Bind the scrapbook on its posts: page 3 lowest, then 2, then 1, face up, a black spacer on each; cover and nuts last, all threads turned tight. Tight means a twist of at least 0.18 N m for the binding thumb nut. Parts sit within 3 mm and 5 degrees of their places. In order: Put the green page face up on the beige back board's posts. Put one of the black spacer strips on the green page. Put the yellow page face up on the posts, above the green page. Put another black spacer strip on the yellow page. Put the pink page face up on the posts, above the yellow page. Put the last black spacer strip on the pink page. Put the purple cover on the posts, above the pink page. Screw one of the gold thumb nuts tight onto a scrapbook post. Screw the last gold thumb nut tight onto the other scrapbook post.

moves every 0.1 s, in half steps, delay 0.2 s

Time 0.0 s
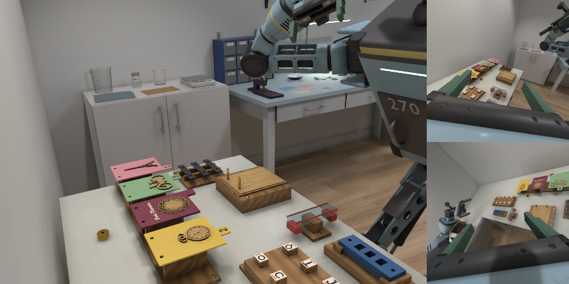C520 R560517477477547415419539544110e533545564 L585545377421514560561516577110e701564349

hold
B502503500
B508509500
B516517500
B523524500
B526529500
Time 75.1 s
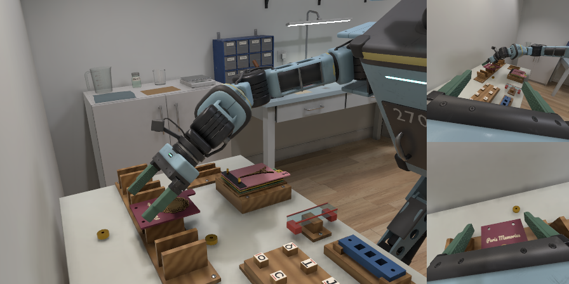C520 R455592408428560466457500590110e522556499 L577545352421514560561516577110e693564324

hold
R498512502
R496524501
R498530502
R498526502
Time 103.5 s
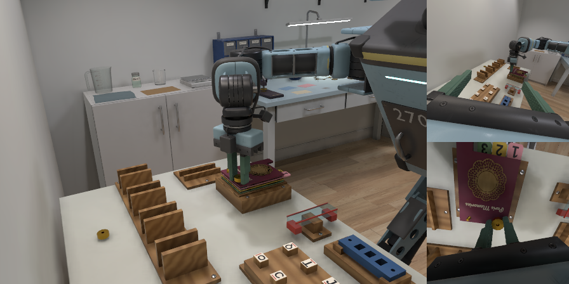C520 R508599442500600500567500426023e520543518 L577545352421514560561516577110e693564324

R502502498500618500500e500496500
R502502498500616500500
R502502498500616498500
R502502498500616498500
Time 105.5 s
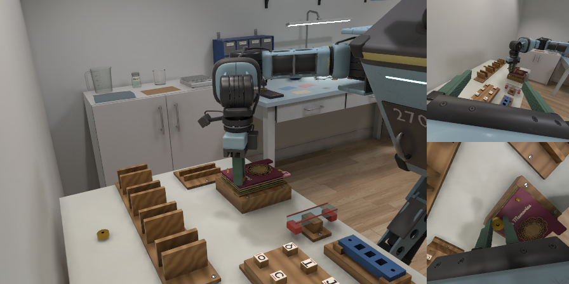C520 R509599442499600500535500594023e520543518 L577545352421514560561516577110e693564324

R500502498500614500500
R500502498500608500500
R500502498500568500500
R500502498500526500500
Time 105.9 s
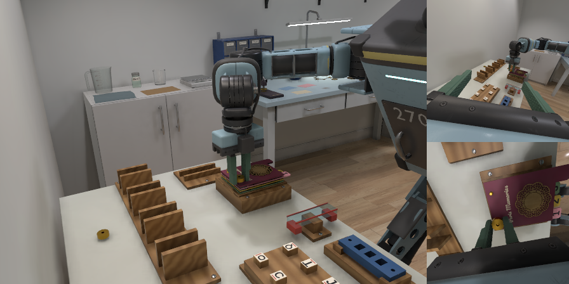C520 R508599442500600500593500537023e520544518 L577545352421514560561516577110e693563324

hold
hold
R500502498498452500519e500494502
R500502498498404500500
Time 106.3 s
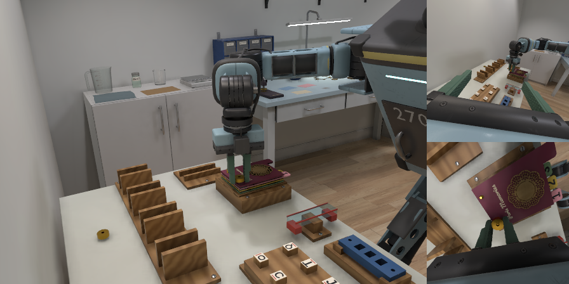C520 R508599442500600500599500516023e520544518 L577545352421514560561516577110e693563324

R500500500500384500500
R500500502500384500500
R500500502500386500500
R500500500500386500500e500494500
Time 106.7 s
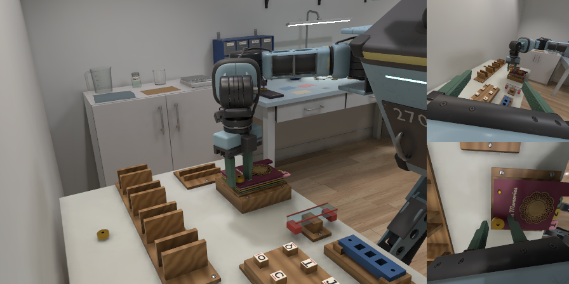C520 R509599442500600500568500573042e520544518 L577545351421514560561516577110e693563324

R500500500500386500500
R498500500498384500500
R500500500498386500500
R500500500500386500500
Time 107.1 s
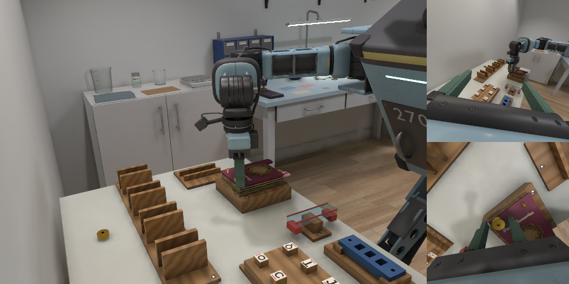C520 R509599442500600500491500600042e520543518 L577545352421514560561516577110e693563324

R500500500500384500500
R500500500498384500500e500494500
R500500500498386500500
R500500500500386500500
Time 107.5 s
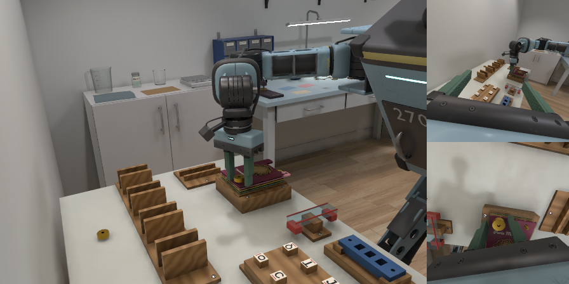C520 R509599442500600500419500559042e520544518 L577545352421514560561516577110e693563324

R500502500500386500500
R500500500498386500500
R500500500498384500500
R500500500500384500500e500494500
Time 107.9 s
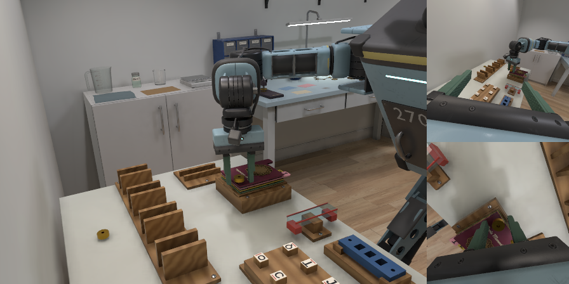C520 R509599442500600500402500479042e520543518 L577545351421514560561516577110e693563324

R500500500500386500500
R498500500500386500500
R500500500498386500500
R500500500498386500500
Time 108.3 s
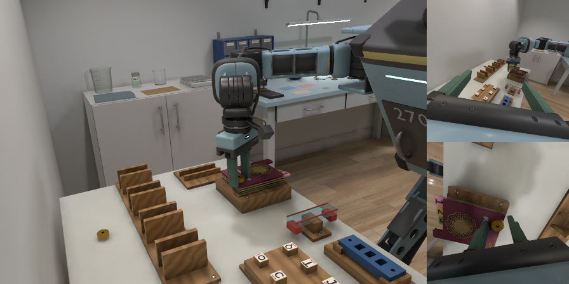C520 R509599442500600500451500413042e520543518 L577545351421514560561516577110e693563324

R500500500500384500500
R500500500500384500500e500494500
R500500500500386500500
R500500500500394500460
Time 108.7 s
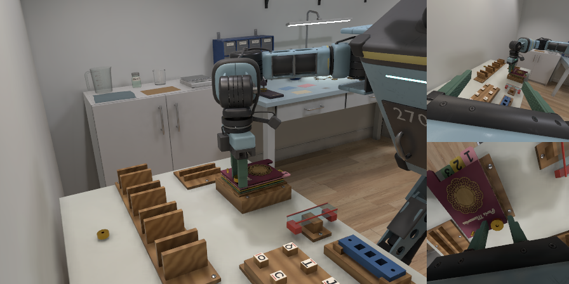C520 R509599442500600500533500406042e520544518 L577545352421514560561516577110e693563324

R500500500500432500460
R500500500500474500468
hold
R500500498500508500500
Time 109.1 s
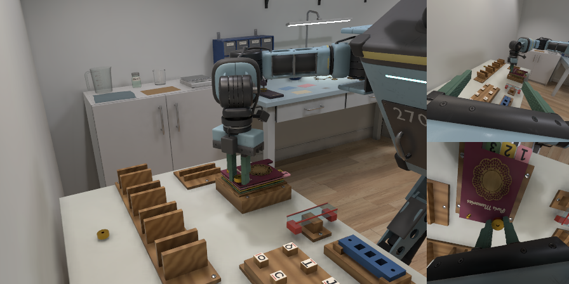C520 R508599442500600500581500442023e520543518 L577545352421514560561516577110e693563324

R500500498500548500500
R500500498500590500500
R500500498500612500500e500496502
R502500498500616500500
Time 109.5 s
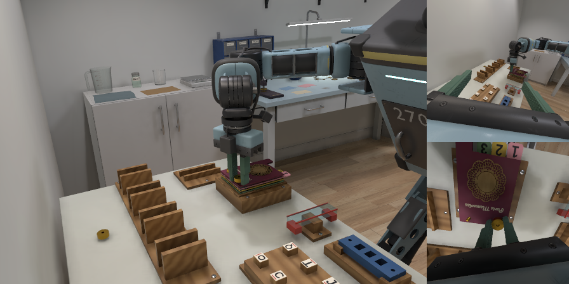C520 R508599442500600500567500425023e520543518 L577545352421514560561516577110e693563324

R502500498500616500500
R502500498500616500500
R502500498500616500500
R502500498500616500500e500496500
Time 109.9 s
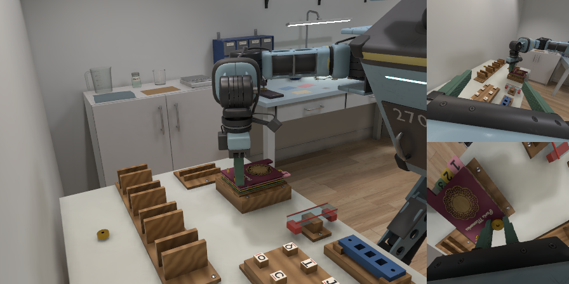C520 R508599442500600500490500401023e520543518 L577545352421514560561516577110e693564324

R502500498500616500500
R502500498500618498500
R501500496500618498500
R501500496500616500500e500498500
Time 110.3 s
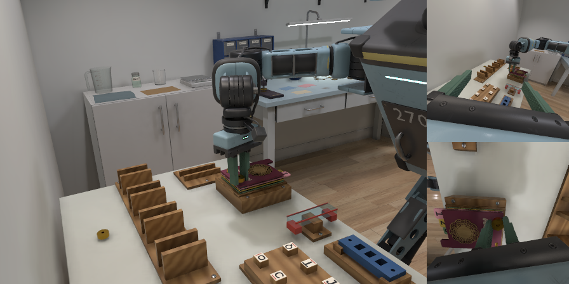C520 R508599442499600500419500442023e520543518 L577545352421514560561516577110e693564324

R501502496500616500500
R500502498498616500500
R500502498500618500500
R501502496500618500500e500500498
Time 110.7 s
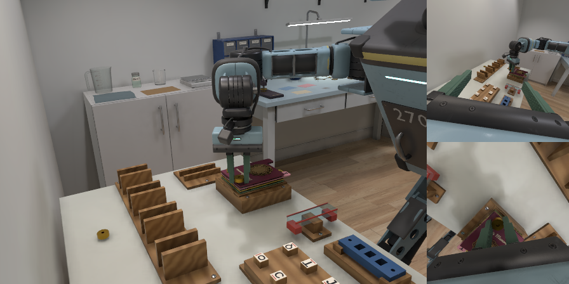C520 R508599442500600500403500522023e520543518 L577545352421514560561516577110e693564324

R501502496500616500500
R500502498500616500500
R500502498500616500500e500498502
R500502498500616500500
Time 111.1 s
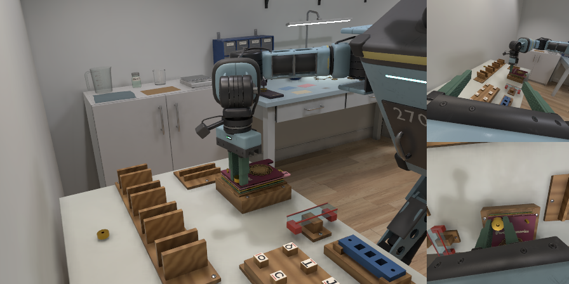C520 R508599442500600500453500588023e520543518 L577545352421514560561516577110e693563324

R500502498500616500500
R500502498500614500500
R500502498500614500500
R500502498500616500500e500498500
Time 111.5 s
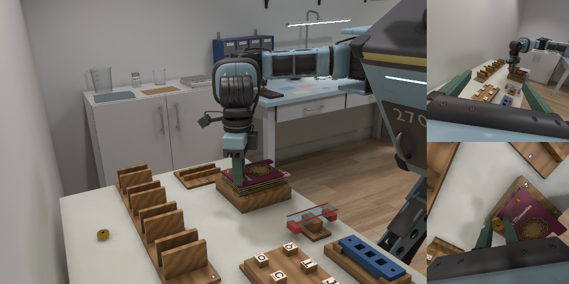C520 R508599442500600500535500594023e520544518 L577545352421514560561516577110e693564324

R500502498500616500500
R500502498500608500500
R500502498500568500500
R500502498500526500500
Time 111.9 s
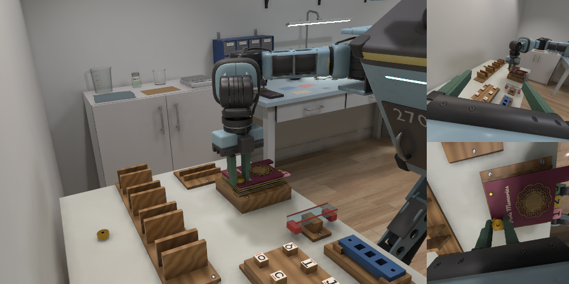C520 R508599442500600500593500537023e520544518 L577545352421514560561516577110e693564324

hold
hold
R500502498500452500519
R500502498500404500500
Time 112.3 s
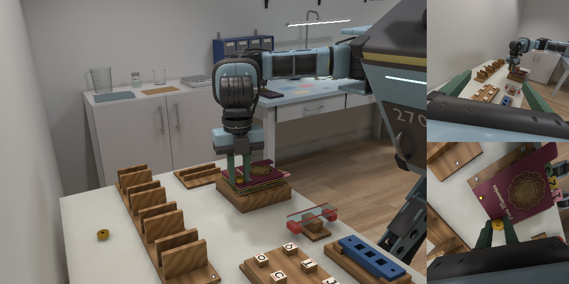C520 R508599442500600500599500517023e520544518 L577545352421514560561516577110e693564324

R502502500500384500500e500494500
R502502502500384500500
R498502502500384500500
R498502500500384500500
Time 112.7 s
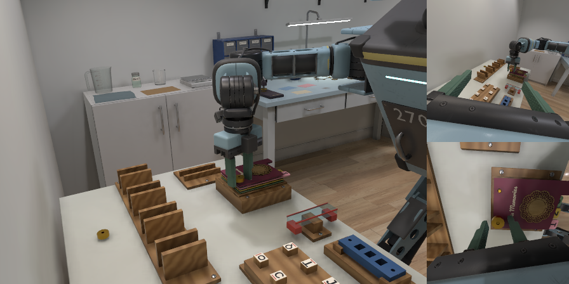C520 R509599442500600500568500573042e520544518 L577545351421514560561516577110e693564324

R498502500500384500500
R498502502498382500500
R498502500498382500500e500494500
R498502500498384500500
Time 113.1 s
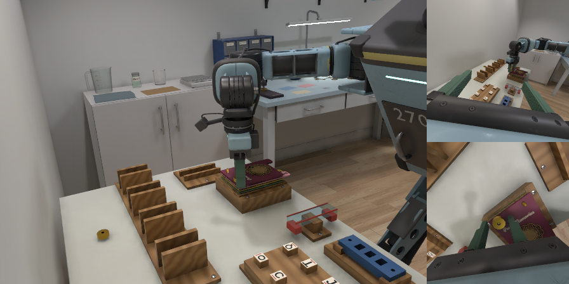C520 R509599442500600500489500599042e520544518 L577545352421514560561516577110e693563324

R498502498498384500500
R498502500498382500500
R498502500498382502500
R498502500498384500500
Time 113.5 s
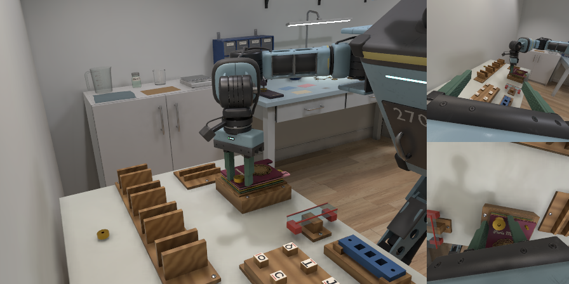C520 R509599442501600500418500557042e520543518 L577545352421514560561516577110e693563324

R500502498500384500500e500496500
R500502498500384500500
R500502502500382500500
R500502502498384500500
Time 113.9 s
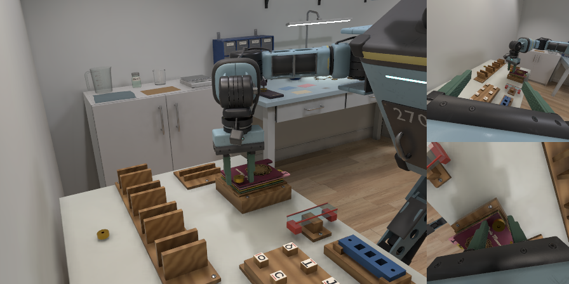C520 R509599442500600500403500475042e520543518 L577545351421514560561516577110e693563324

R498502502498384500500
R498502502500382500500e500494500
R498502502500382502500
R498502502500392502460
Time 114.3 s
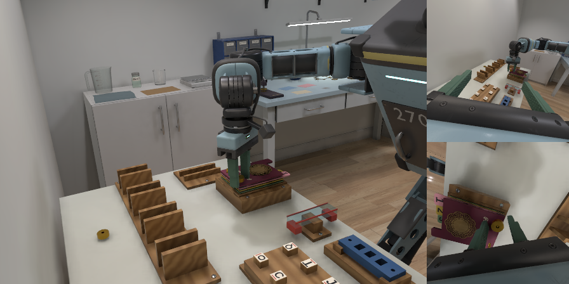C520 R509599442501600500456500410042e520544518 L577545352421514560561516577110e693563324

R498502500500432500460
R498502500500474500460
hold
R500502498500508500500
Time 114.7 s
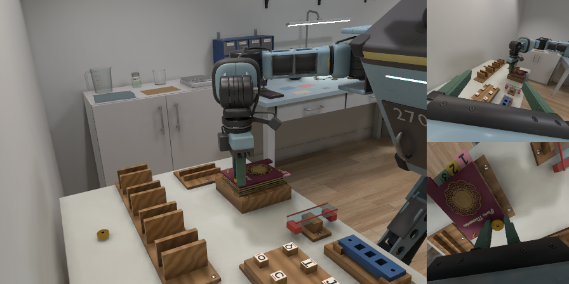C520 R509599442500600500516500401024e520543518 L577545352421514560561516577110e693563324

R500502498500546500500
R500502498500588500500
R500502498500612500500e500498500
R500502498500616500500
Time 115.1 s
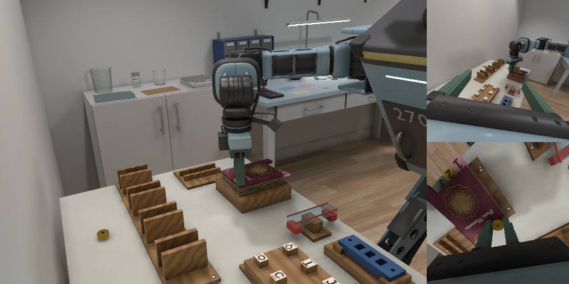C520 R509599442500600500495500400023e520543518 L577545352421514560561516577110e693563324

R500502498500616500500
R500502498500616500500
R500502498500616500500e500498500
R500502498500616500500
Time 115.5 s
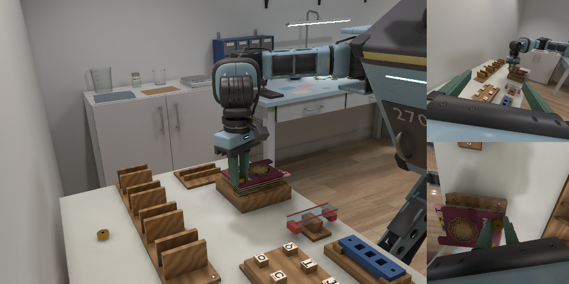C520 R508599442500600500423500436023e520543518 L577545352421514560561516577110e693563324

R500504498500616500500
R500504498500614500500
R502504498500614500500e500498500
R502504498500614500500
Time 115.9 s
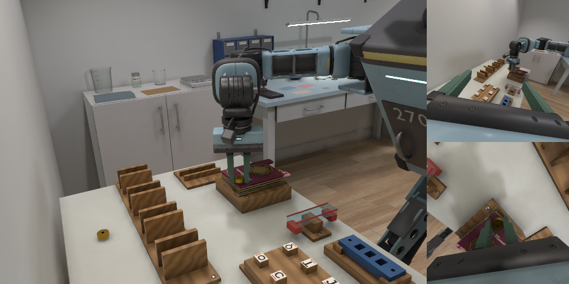C520 R508599442500600500401500515023e520543518 L577545352421514560561516577110e693563324

R502504498500616500500
R502504498500614500500
R502504498500614500500
R502504498500614500500e500498500
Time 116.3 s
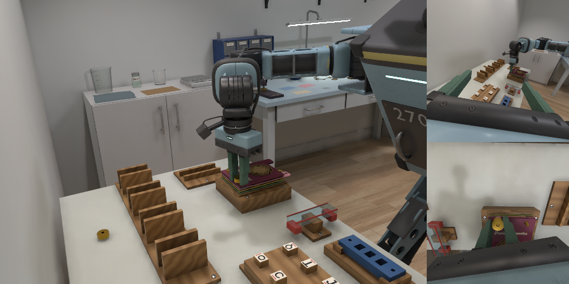C520 R508599442500600500445500584023e520543518 L577545352421514560561516577110e693563324

R502504498500614500500
R502504498500614500500
R502504498500616500500
R503504496500608500500e500500500
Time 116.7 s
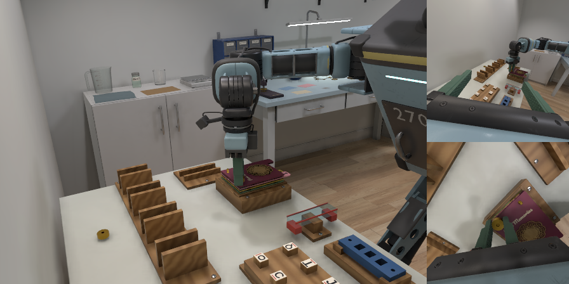C520 R508599442500600500525500597023e520543518 L577545352421514560561516577110e693563324

R503504496500568500500
R503504496500526500500
hold
hold
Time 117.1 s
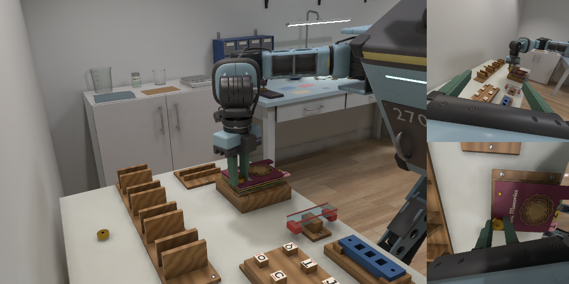C520 R508599442500600500576500565023e520543518 L577545352421514560561516577110e693563324

R503504496498530500500
R503504496500552500500
R503504496500540500500
hold
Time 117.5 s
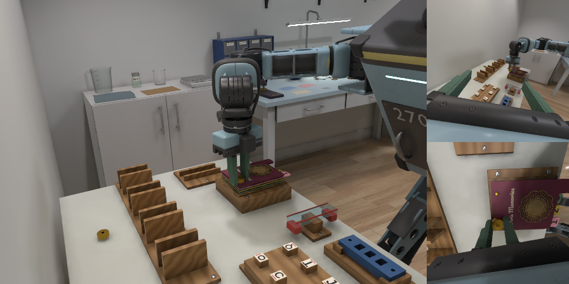C520 R508599442500600500584500554023e520544518 L577545352421514560561516577110e693563324

hold
hold
R501504496498530500500
R501504496498552500500
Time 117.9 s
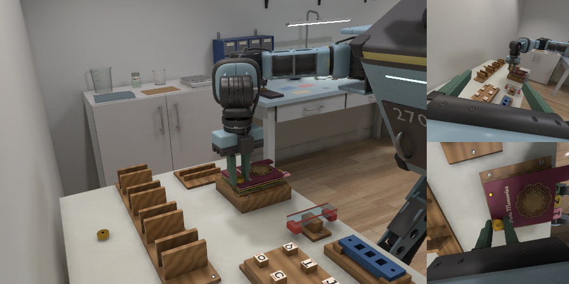C520 R508599442499600501589500545023e520544518 L577545352421514560561516577110e693563324

R501504496500542500500
hold
hold
hold
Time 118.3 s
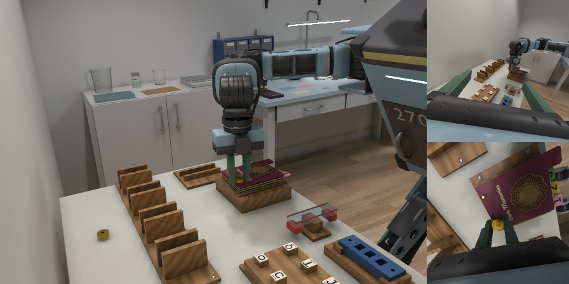C520 R508599442500600501597500523023e520544518 L577545352421514560561516577110e693563324

R501504496498504500521
hold
hold
R504504499
R506494499
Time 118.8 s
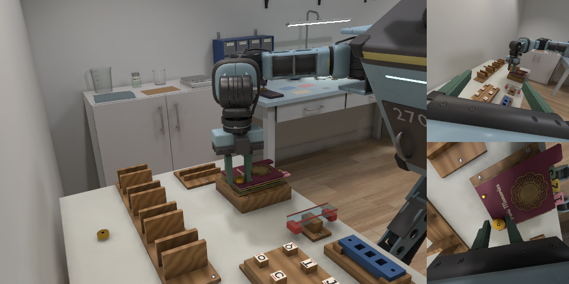C520 R508599442499600500598501522040e520544518 L577545352421514560561516577110e693563324

R504476499
R500458500
R498452500
R500464500
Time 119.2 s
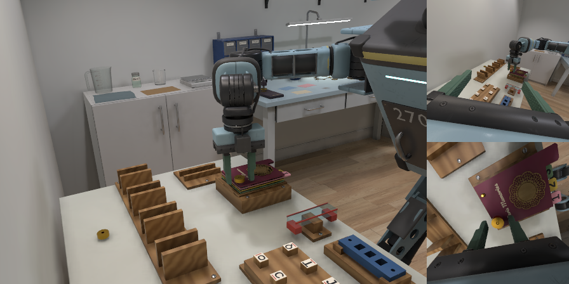C520 R509597442500600500598500521044e520543518 L577545351421514560561516577110e693563324

hold
hold
hold
hold
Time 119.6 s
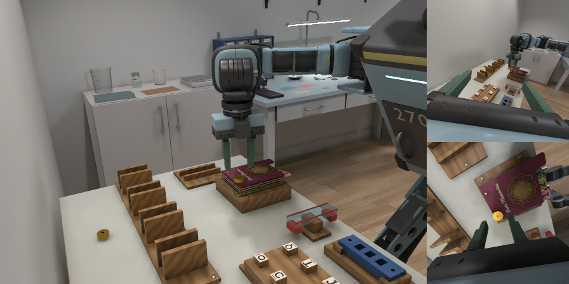C520 R509590442500600500598501521044e520540518 L577545352421514560561516577110e693563324

B500499501
B503496509
B508490524
R498500502 B514483540
Re500492500 B520477554
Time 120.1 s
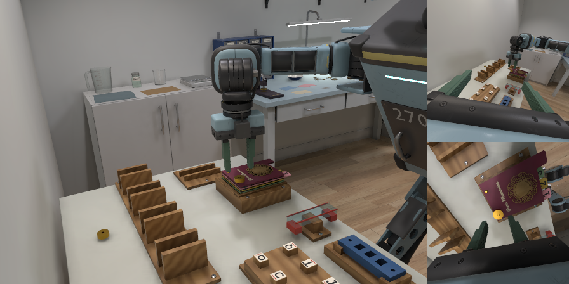C520 R508590440499600500597501523044e519540517 L578545351420514558560516578110e693563325

B524474563
B525472568
B525472568
B523475563
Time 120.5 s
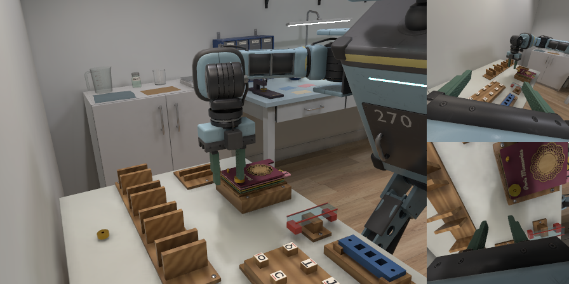C520 R501590423500600500592500538044e501539502 L585545346411514544546516587110e702564338

B519479554
B514484540
B508490524
hold
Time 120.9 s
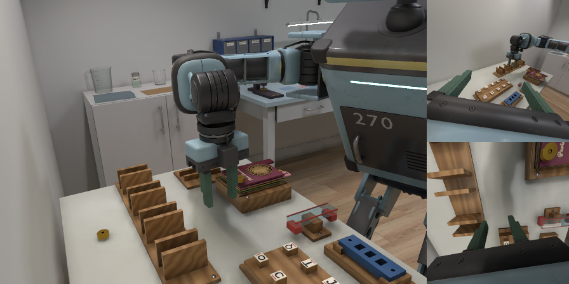C520 R497590402500600500584500554044e483539480 L593545342405514528530516594110e711564355

hold
hold
hold
hold
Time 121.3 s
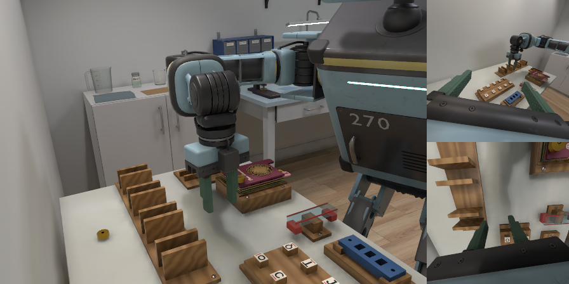C520 R497590400500600500583500556044e479539474 L595545342404514526528516595110e712564360

hold
hold
R491500503
R479502505
R466502507
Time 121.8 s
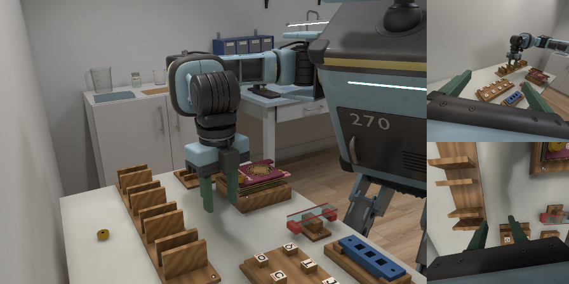C520 R497590400500600500583500556044e479539474 L594545342404514526528516595110e712564360

R456502509500496500500
R443502513500476500500
R435504516500452500500
R437504514500428500500
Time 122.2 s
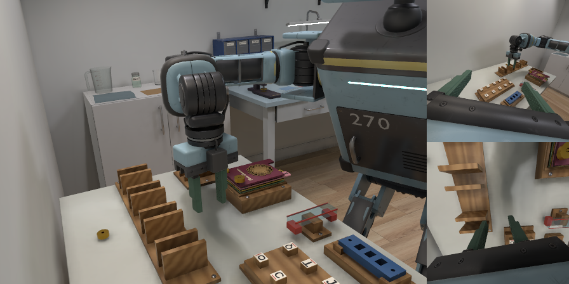C520 R490590401500600500582500557044e478540477 L594545342404514526528516595110e712564360

R439502512500410500500
R441502513500404500500
R443502513500404500500
R443504513500404502500
